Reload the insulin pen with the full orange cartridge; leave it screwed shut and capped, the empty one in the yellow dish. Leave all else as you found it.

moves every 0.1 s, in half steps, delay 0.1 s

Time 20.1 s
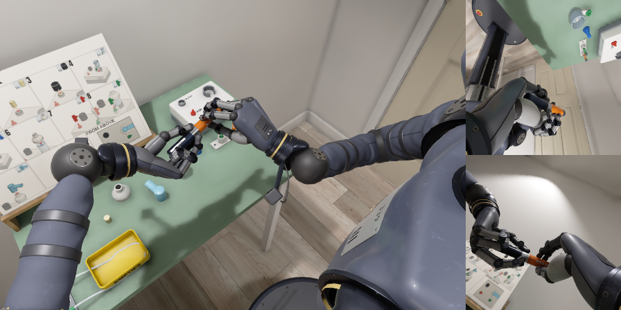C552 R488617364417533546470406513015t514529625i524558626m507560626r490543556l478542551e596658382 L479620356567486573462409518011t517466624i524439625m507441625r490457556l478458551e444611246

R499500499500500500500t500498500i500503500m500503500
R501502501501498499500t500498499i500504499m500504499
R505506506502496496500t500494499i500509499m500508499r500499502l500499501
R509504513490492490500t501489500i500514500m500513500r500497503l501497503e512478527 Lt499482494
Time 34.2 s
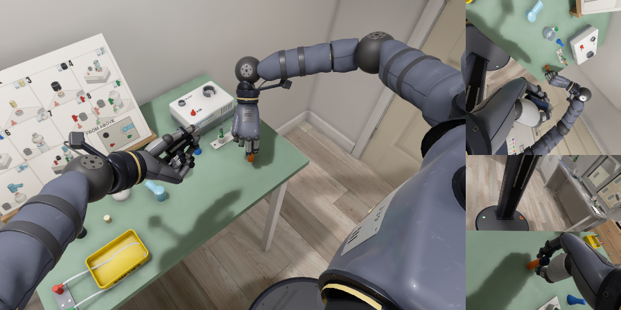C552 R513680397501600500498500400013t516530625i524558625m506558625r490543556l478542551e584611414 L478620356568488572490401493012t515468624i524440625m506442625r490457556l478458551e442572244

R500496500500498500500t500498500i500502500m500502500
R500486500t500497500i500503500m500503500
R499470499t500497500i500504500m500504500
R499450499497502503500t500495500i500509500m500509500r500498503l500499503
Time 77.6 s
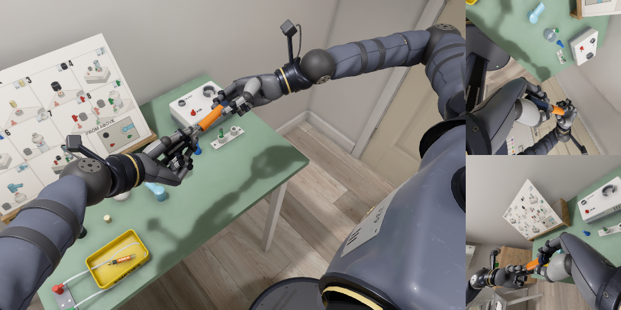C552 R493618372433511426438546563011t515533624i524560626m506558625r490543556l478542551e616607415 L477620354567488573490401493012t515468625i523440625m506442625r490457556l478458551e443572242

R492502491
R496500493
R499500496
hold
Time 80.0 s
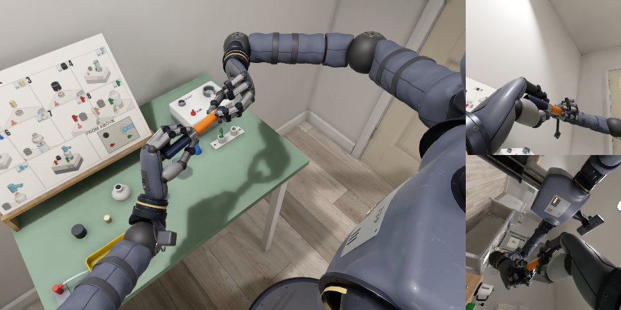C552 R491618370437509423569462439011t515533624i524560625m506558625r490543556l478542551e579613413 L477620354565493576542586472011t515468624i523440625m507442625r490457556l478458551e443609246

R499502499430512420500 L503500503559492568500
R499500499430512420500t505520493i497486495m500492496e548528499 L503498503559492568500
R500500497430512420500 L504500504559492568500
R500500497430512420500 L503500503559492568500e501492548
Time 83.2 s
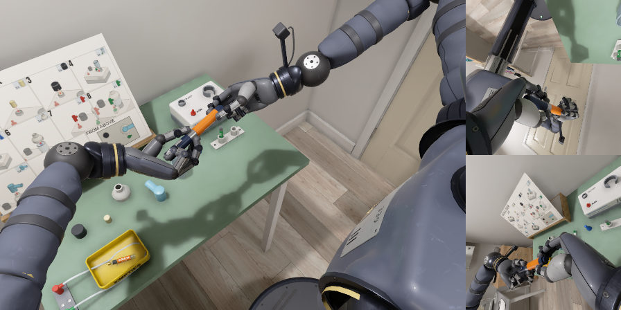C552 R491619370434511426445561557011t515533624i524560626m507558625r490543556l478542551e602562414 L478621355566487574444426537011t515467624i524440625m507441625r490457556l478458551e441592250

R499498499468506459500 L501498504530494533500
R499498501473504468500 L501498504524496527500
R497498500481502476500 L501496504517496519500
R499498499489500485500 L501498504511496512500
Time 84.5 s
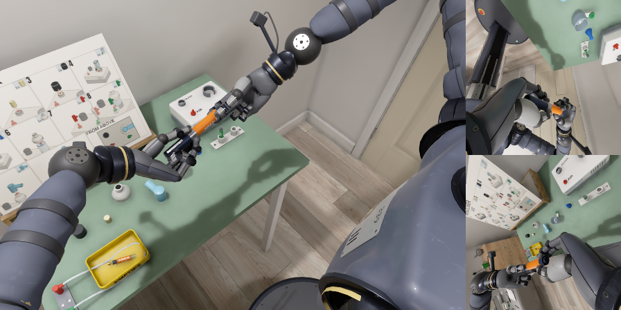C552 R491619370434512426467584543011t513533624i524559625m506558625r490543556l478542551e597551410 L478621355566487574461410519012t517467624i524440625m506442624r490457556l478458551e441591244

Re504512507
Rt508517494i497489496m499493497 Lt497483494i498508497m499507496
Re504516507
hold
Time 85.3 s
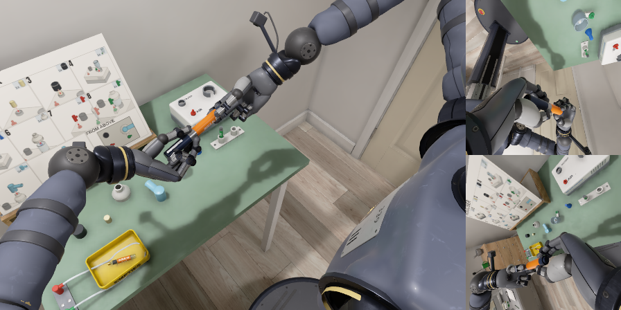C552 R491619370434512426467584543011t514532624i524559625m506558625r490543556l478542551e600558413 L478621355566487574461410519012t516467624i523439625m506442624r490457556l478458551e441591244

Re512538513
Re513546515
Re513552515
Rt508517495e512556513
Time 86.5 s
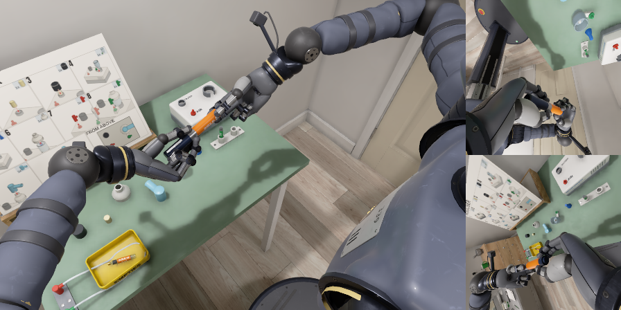C552 R491619370434512426467584543011t515532624i524559625m506558625r490543556l478542551e607591419 L478621355566487574461410519012t516467624i523439626m506442624r490457556l478458551e441591244

R497500497e497556497 Lt495484494
Re496558496
Re496560493
Rt505512497i498492498m500497499e493550493 Lt499485495i499510497m500506498
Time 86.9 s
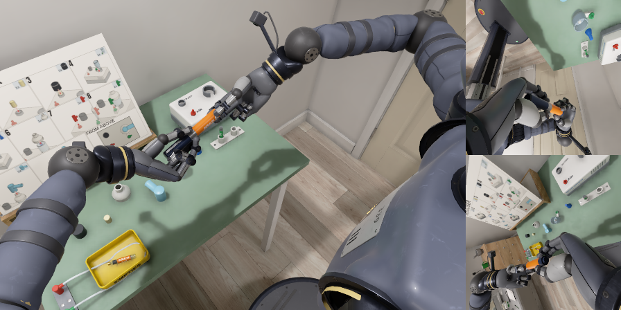C552 R491619370434512426467584543011t515532624i524559625m506557625r490543556l478542551e607603417 L478621355566487574461410519011t513467624i523439626m506443624r490457556l478458551e441591244

R499500499499500499500t501503500i500498500m500499500
Rt500499500i500501500m500501500
Rt501498500i500503500m500502500
R499500499503498503500t501497500i500504500m500504500 Lt501485495
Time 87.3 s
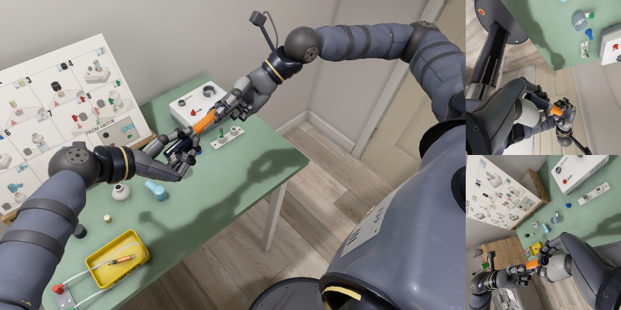C552 R491619369434512426467584543015t515529625i524561626m506558625r490543556l478542551e606605417 L478621355566487574461410519010t511466624i524440626m507442625r490457556l478458551e441591245

R499498499509496510500t501496500i500505500m500507500r500500501l500500501 Lt503489497i498507497m499505498
R499498501519490518500t500488500i500513500m500515500r500500503l500498504 Lt504491498i498506498
R499496501537480526500t500491500i499512500m500513500r500499504l501497504 Lt504491498
R497494503559470533500r500498506l501499503 Lt504490497
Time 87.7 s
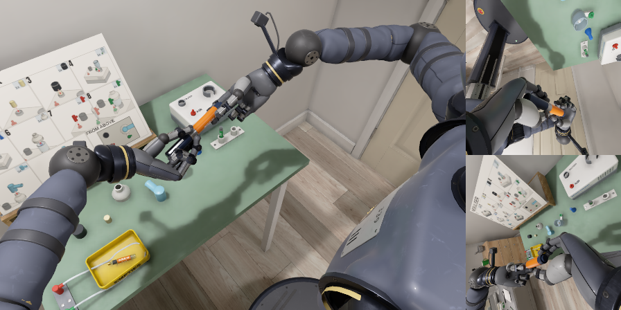C552 R491618369439516422454572551038t515520625i524573626m506572625r490542559l478540554e607606417 L478620355566487574461410519011t512467624i524439625m506443625r490457556l478458551e441591245

R496490501582464531500r500498505 Lm500504498
R496488496598462527500r500501503l500500502
R498488491606468525500r500500502
R501490489612480522500r500500502l500500502
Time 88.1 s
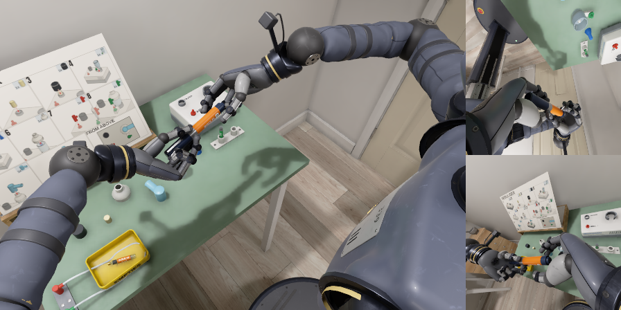C552 R490618369452557433427517567042t515518625i524575626m506575625r490541564l478540556e604603418 L478620355566487574461410519011t514467624i524439626m506443624r490457556l478458551e441591245

R503492486615492522500
R504494483612504525500l501500502
R499498482602514526500r500499501e418520493
R498502480594520528500e404530484
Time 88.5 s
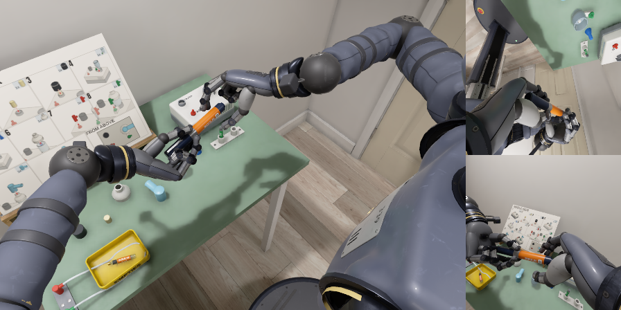C552 R491618368440580493430452554042t515518625i524575626m506575625r490541566l479540558e591604417 L478620355566487574461410519011t514467624i524439626m506443624r490457556l478458551e441591245

R494506478585526531500l500500501e389532474
R491510476576532533500e379540459
R489510473569534534500e388554448 Lt503489497i498508497m500503499
R487512471557530532500e419576441
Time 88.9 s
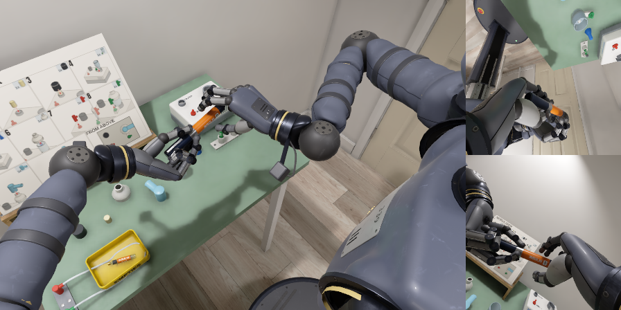C552 R488618366429552547456414526042t515518625i524575626m506575625r490540566l478540559e568613410 L478620355566487574461410519011t514467624i523439626m506443624r490457556l478458551e441591245

R488512475543524526500e456582446
R492510485525516515500e482560462
R496504493510508508500e494530481
Re500512494
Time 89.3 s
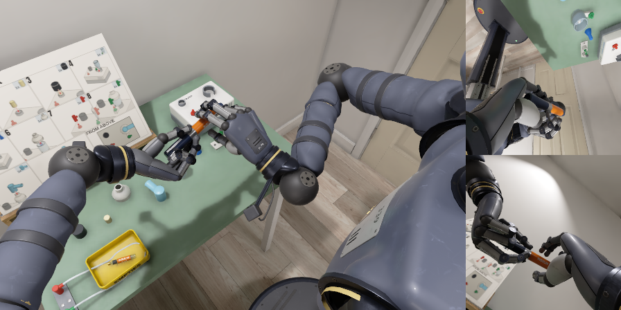C552 R487619363431531565470405512042t515518625i524575626m506575625r490540566l478540559e562625402 L478620355566487574461410519011t515468624i523439625m506443625r490457556l478458551e441591245

hold
hold
R499500501t500507500i500494500m500495500
R498500504501500499500e507510499
R497498506504500496500t500507500i500494500m500495500e513514499
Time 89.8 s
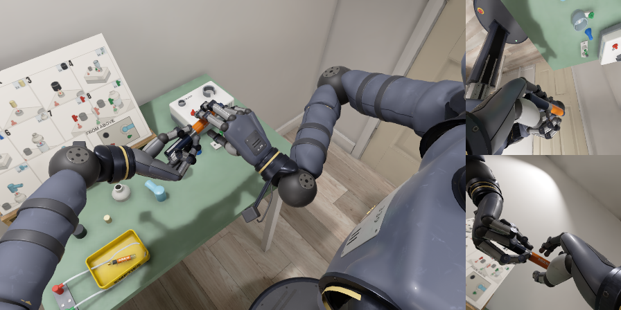C552 R486619363431530565470405512036t515522625i524572626m506572625r490540566l478540559e563626401 L478620355566487574461410519011t515468624i523439625m506443625r490457556l478458551e441591245

R498498504506500495500t500506500i500494500m500495500e514512501
Rt500506500i500494500m500495500
R500500500t500506500i500494500m500495500
Rt500506500i500494500m500495500
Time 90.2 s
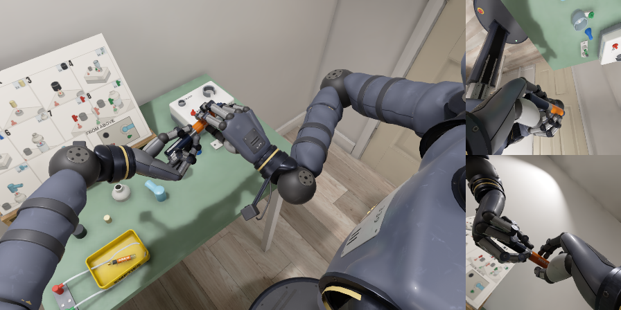C552 R486618364432530566467406510021t516529625i524565626m506566625r490540566l478540559e564628401 L478620355566487574461410519011t515468624i523439625m506443625r490457556l478458551e441591245

Rt499506500m500495500
Rt499501499i500499499m500497500
Rt501516495i499492497m500494497r500500499l501500499
Rt503528488i498485495m500489494r500500497l501500498
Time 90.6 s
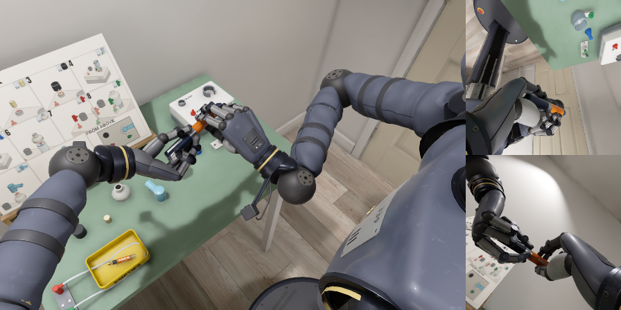C552 R486618364432530566467406510017t515531625i524563626m506563626r490540566l478540559e564628401 L478620355566487574461410519011t515468624i523439625m506443625r490457556l478458551e441591245

Rt504537483i497481493m499484492l501500497
Rr500500497
Ri496481492m499484492r500500497l500500498
Rr500500497l500500498
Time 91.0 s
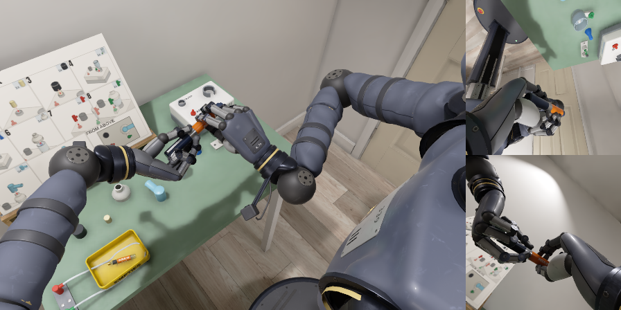C552 R486618364432530566467406510014t515534625i524562626m506562625r490540563l479540556e564628401 L478620355566487574461410519011t515468624i523439625m506443625r490457556l478458551e441591245

Rr500500497l500500498
hold
Rt505535483r500501497l500501498
Lt502492498i499506498m500502499
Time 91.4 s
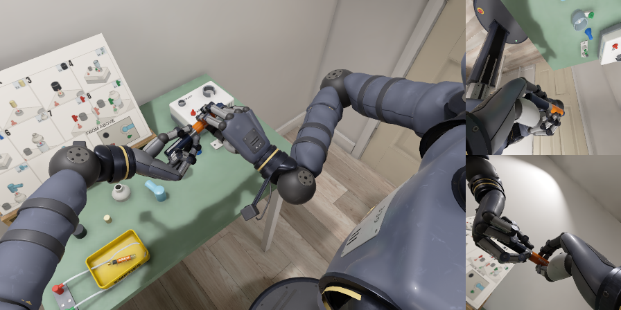C552 R486618364431530566467406510013t515533625i523562626m506562625r490540560l479540554e564628401 L478620355566487574461410519011t515468624i523439625m506443625r490457556l478458551e441591245

L500498500501500501500t501497499i500502499m500501499
Rr500501499l500501498 L500500500503500503500t500501500i500499500m500499500
L500500500501500501500t500502500i500498500m500498500
L501500499499500499500t500503500i500497500m500496500
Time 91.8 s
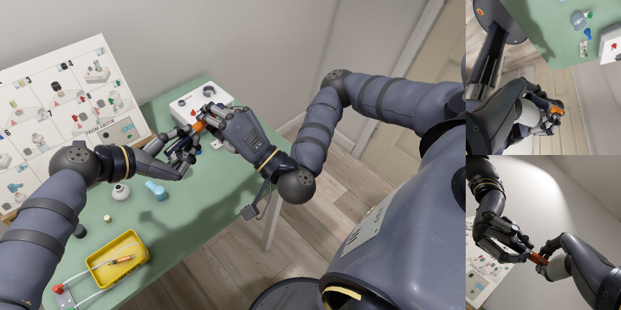C552 R486618364432530566467406510013t515534624i523562626m506562625r490541557l478541552e564628401 L478620355566487574462409518014t515469624i523437625m506442625r490457556l478458551e441591245

Rr499501499 L501500499497500497500t500504500i500496500m500495500
Lt500506500i500494500m500490501r500502504l501502502
L500500500r500501503l501503503
Lm500494500r500502507l500501504
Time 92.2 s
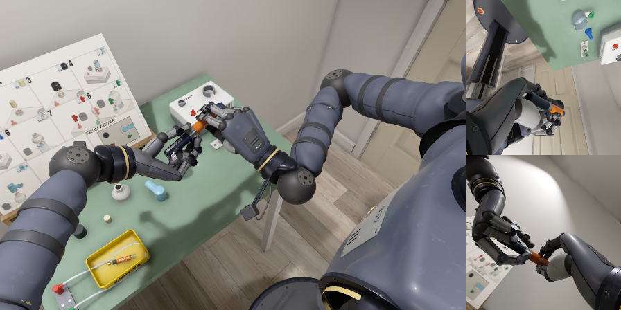C552 R486619364432530566467406510013t515534624i523562626m506562625r490542556l478542551e564628401 L478620355566487574461410519026t515474624i523432625m506434625r490458558l478460552e441591245

Lr500501504l500501503
Lm500499500
Lt500495500i501504500m500504500r500501504l501500504
L499500501503502500500i501505500
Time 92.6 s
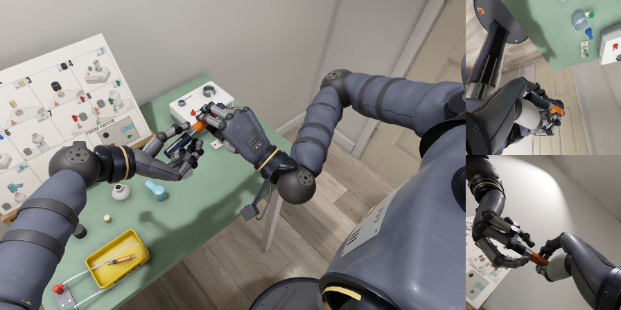C552 R486618364432530566467406510013t515534624i523562626m506562625r490542556l478542551e564628401 L478620355566487574461410519030t515476624i523430625m506430625r490459562l478461556e441591245

L496502504506502500500i500505500m500505500
L494502505504502499500t500496500i500505500m500505500
L496502504502502496500t500496500i500505500m500505500
L497500503500502497500i500506500m500505500
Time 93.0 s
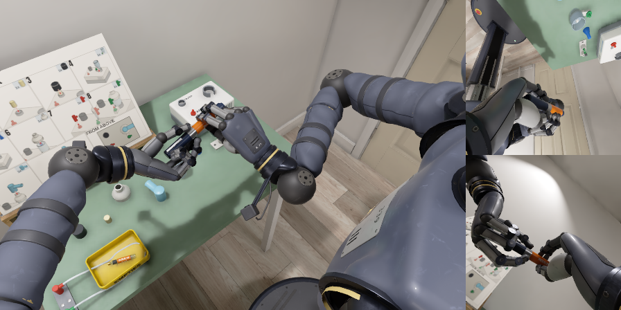C552 R486618364432530566467406510013t515534624i523562626m506562625r490542556l478542551e564628401 L477621356567484573460410517017t515470624i524437626m506437625r490460566l479461559e441593246

L500500500t500501500i500506500m500499500
Lt500499500i500501500m500501500
Lt501490497i499504498m500504498r500500499l500500499
Lt502483495i498506497m500508497r500500497l500500497
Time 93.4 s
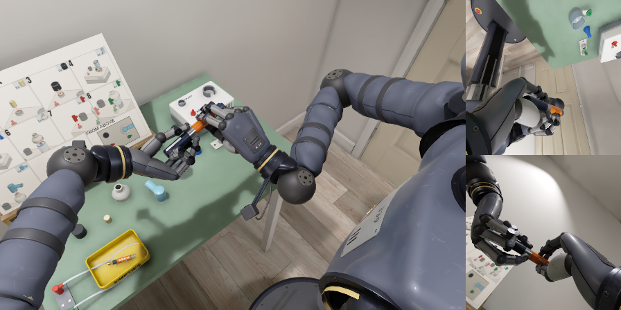C552 R486618364432530566467406510013t515534624i523562626m506562625r490542556l478542551e564628401 L477621356567484572460410517014t515469624i524440626m506439625r490460566l479461559e441593246

Lt502486496m500506498l501500497
Lt502486496i499507498m500507497r500500497
L500500500r500500497l501499498
Ll501499498
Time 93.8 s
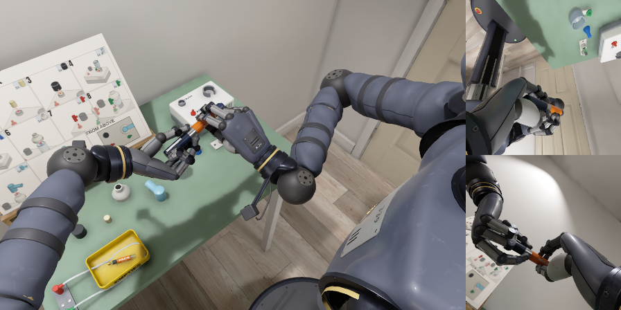C552 R486619364432530566467406510013t515534624i523562626m506562625r490542556l478542551e564628401 L477621356567484572459410517012t515467624i524441625m507439625r490460562l479460556e441593246

Lt501486496m499507497r500500497l500500498
L500500500503500503500l500500498
L500500500516496518500t501486495r500499497l500500498
L500500500534490534500e503492465
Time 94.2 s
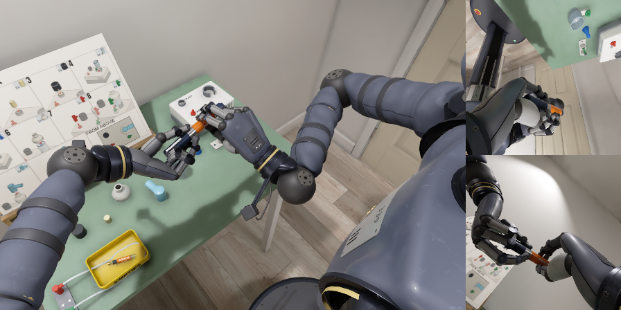C552 R486619364432530566467406510013t515534624i523562626m506562625r490542556l478542551e564628401 L477621356567484572464408513012t515467624i524441626m506439625r490460559l479460553e441593245

L500500497549486550500t501485495i498508497m500507497r500499498l500499498
L500498497558486561500m500507497r500499498
L501498499558486561500t499483494i498509496
L500498500554486556500t497481493i498511496m500506497r500498499l500499500
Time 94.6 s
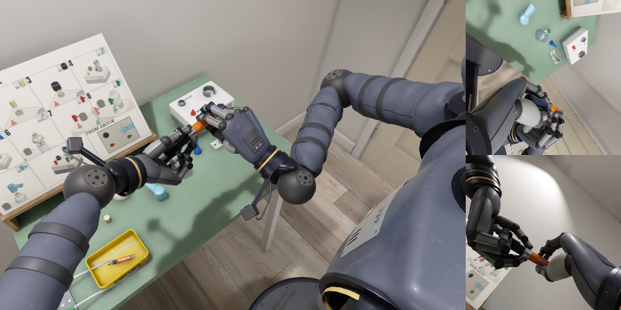C552 R486618363431530566468406509013t515533625i523562625m506562624r490542556l478542551e564628401 L477621356567483572504404473011t519467624i524440625m506442624r490459556l478459551e443593235

L500498500545486546500l500499500
L500498500534490534500t495481493
L499498499520494519500t494482494
Lt492483494i497513496
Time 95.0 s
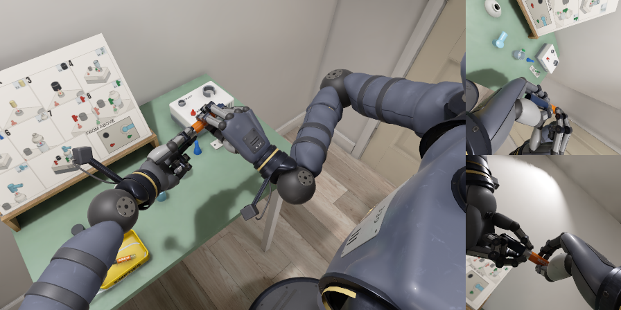C552 R486618364431530566468406509013t515533625i523561625m506561624r490542556l478542551e564628401 L477621356567482572530418451010t521466624i525439626m505442624r490457556l478458551e444595231

Ri498482493m499486494r500501499
Lt490483493i497513495
Lt493487495i498510496m500504498
L499500501503498503500t497496499i500504499m500501500
Lt500501500i500499500m500499500
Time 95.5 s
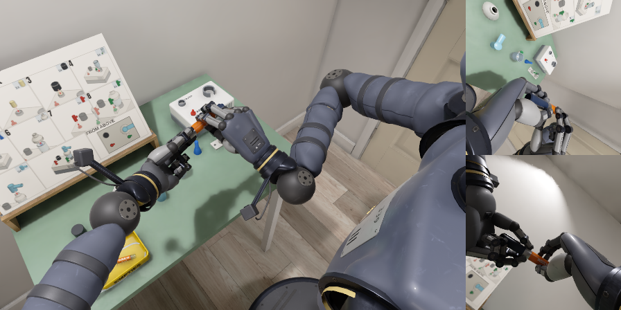C552 R486618364431530566468406509013t515533625i523561625m505561624r490543556l478542551e564628401 L477621356567482572531418451010t521466624i524439626m505442624r490457556l478458551e444595231

Lt500502500i500498500m500497500
L499500499499500499500t499503500i500497500m500496500
L492502488t499504500i500496500m500495500
L481504476t497512501i500488500m501486501r500500503l501502502
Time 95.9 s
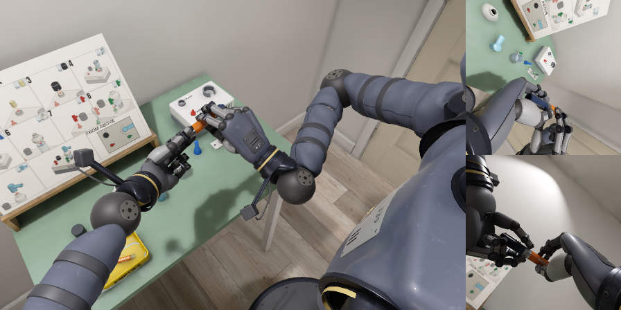C552 R486619364432530566467406510013t515533625i523561625m505561624r490543556l478542551e564628401 L477621356566482573531419451017t521469624i524436626m505438624r490457556l478458551e444596230

L465508462t496514500i500487499m501486501r500501504l500501503
L453512448t495511500r500502507l500502505
L443516438i500496500m501496500r500501504
L439516433r499499503
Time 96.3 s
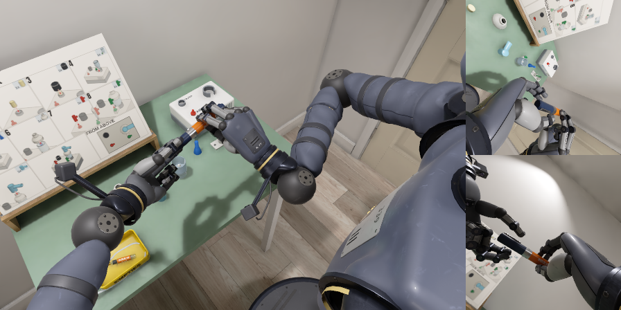C552 R486619364432531566467406510013t515533625i523561625m505562624r490543556l478542551e564628401 L468623347566482573531419451044t517482624i524423625m506424625r490459562l478460555e449601218

L445512437t499501500r500500502l501500502e525498453
L453510448r500500502e519492464
L468508464l500500502
L480506478r500501501l500500502
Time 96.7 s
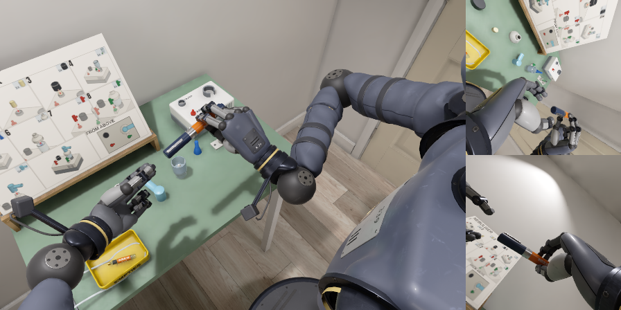C552 R486619363432530566467406510013t515533625i523561625m505562624r490543556l478542551e564628401 L457625334566482573531419451046t515484624i524422626m506423625r490459564l479460558e453600210

L491502490r500501501
Lr500501501
hold
hold
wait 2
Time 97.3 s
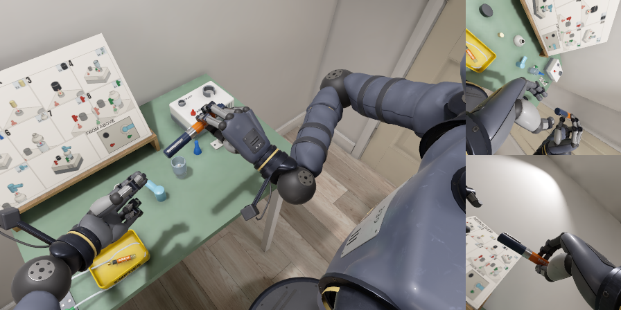C552 R486618364432530566467406510013t515533625i523561625m505562624r490543556l478542551e564628401 L455626332566482573531419451046t515484624i524422626m506423625r490460566l478461559e454600209

Rm500486495 L501500501
hold
hold
hold
hold
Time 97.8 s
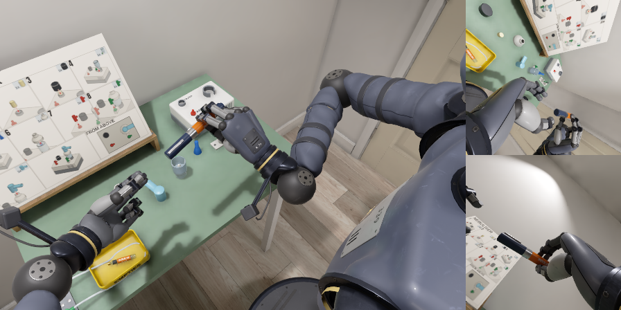C552 R486618364432530566467406510013t515533625i523561625m505562625r490543556l478542551e564628401 L455626332566482573531419451046t515484624i524422626m506423625r490460566l478461559e454600209

R505508506497500497500
R512520513492500494500e530518503
R521536526484502488500e557540500
R528552540477504483500e577548498
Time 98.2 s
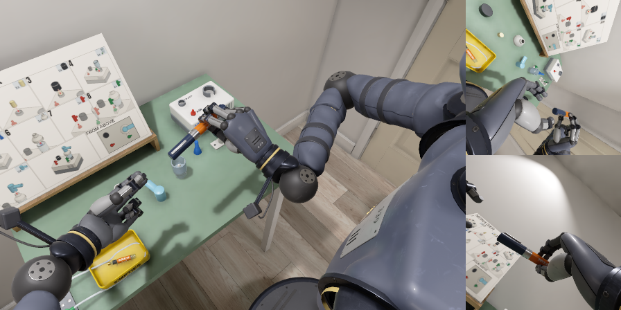C552 R488623366434538564463408516013t515533625i524561625m505562625r490543556l478542551e570632402 L455626332566482573531419451046t515484624i524422626m506423625r490460566l478461559e454600209

R527566556470504479500e582530507
R521574565466504477500e574506516
R522578569464506476500e570492520
R529580568464508476500e570484520
